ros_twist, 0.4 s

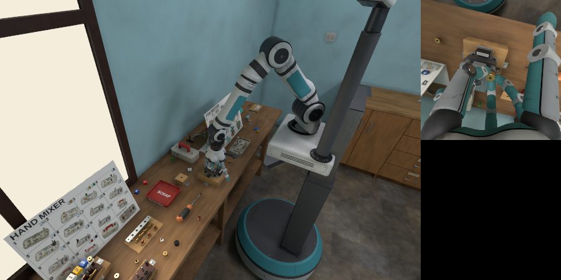R 399 287 121, 7 -12 -99, 67 74 -4, 13, tips 0 -15 146, 104 -34 137, 8 12 146, -7 12 146, -104 -34 137. Base. Camera -21 1062 958, 40 -69 -60, -86 -51 2

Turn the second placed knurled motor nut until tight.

twist: {linear: {x: 0.001, y: 0.000, z: 0.000}, angular: {x: -0.01, y: 0.00, z: -1.32}}
gripper: {position: 0.012}
thumb: {thumb_x: 0.000, thumb_y: -0.031, thumb_z: 0.016}
index: {index_x: 0.005, index_y: -0.001, index_z: -0.002}
middle: {middle_x: 0.013, middle_y: 0.019, middle_z: 0.011}
ring: {ring_x: -0.010, ring_y: 0.025, ring_z: 0.013}
little: {little_x: -0.006, little_y: -0.001, little_z: -0.004}
cmd_vel: {linear: {x: 0.000, y: 0.000}, angular: {z: 0.000}}
